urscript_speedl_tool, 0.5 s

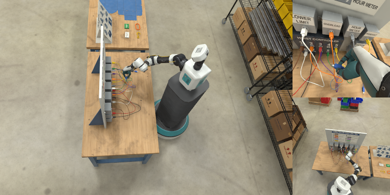R 14 1698 1082, 1 95 -32, -92 13 36, 2, tips 16 35 124, 16 60 125, 7 45 63, -10 43 56, -22 41 51. Base. Camera 1968, 11 88 45, 99 -12 0

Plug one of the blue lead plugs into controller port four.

speedl(in_tool([0.012, -0.052, 0.051, -0.43, 0.51, 0.45]), a=5)
rq_move(255)
set_thumb([0.000, 0.000, 0.000])
set_index([0.000, 0.000, 0.000])
set_middle([0.000, 0.000, 0.000])
set_ring([0.000, 0.000, 0.000])
set_little([0.000, 0.000, 0.000])
set_base([0.000, 0.000, 0.000])
